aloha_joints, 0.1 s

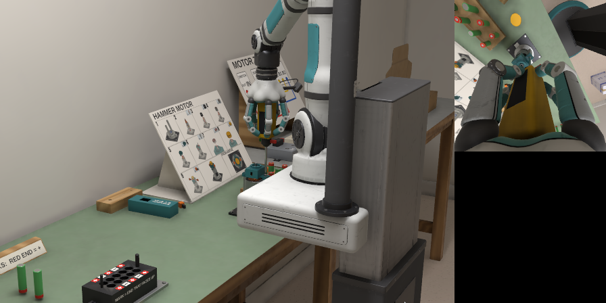R joints 41 -4 128 0 56 -131, 341 -244 1101, 0 0 -100, 0 100 0, 38, tips 0 -29 145, 25 -9 145, 15 22 145, -15 22 145, -25 -8 145. Torso joints 722. Base. Camera -582 1463 1594, 50 -82 -27, -85 -52 0
[0.716, -0.070, 2.228, -0.003, 0.981, -2.283, 0.24, 0.000, -0.029, 0.145, 0.025, -0.009, 0.145, 0.015, 0.022, 0.145, -0.015, 0.022, 0.145, -0.025, -0.008, 0.145, 0.722, 0.000, 0.000, 0.000]

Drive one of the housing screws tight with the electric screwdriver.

[0.715, -0.062, 2.235, -0.005, 0.966, -2.281, 0.15, 0.000, 0.015, 0.111, -0.026, 0.006, 0.089, -0.003, -0.024, 0.103, 0.003, -0.024, 0.103, 0.026, 0.008, 0.087, 0.722, 0.000, 0.000, 0.000]
